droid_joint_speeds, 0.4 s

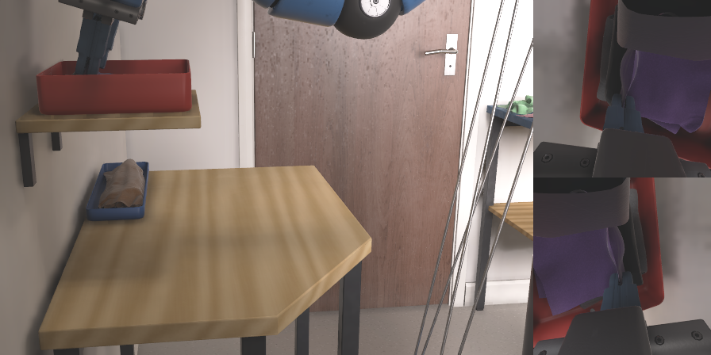R joints -26 62 45 1 -87 -65, 728 110 313, 29 16 -94, 96 1 29, 3. L joints 3 48 73 10 -104 -90, 728 209 313, 29 -16 -95, -96 1 -29, 4. Torso joints 766. Base. Camera 614 1100 402, -13 -96 -27, -99 13 0

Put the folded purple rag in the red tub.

[0.01, 0.06, -0.18, 0.00, 0.12, 0.01, 0.74, 0.00, 0.02, -0.09, 0.00, 0.07, -0.01, 0.75, 0.000, 0.000, 0.000, 0.000]
